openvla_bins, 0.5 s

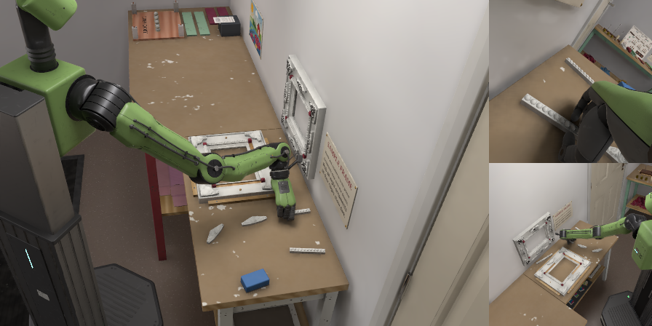R 140 179 1617, -3 77 63, 22 62 -75, 11, tips 17 29 106, 18 65 108, 6 43 74, -10 40 66. Base. Camera 1171, 3 -77 -64

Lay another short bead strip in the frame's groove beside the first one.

128 129 128 128 128 128 10 128 132 128 128 124 128 128 128 128 128 128 128 128 128 128
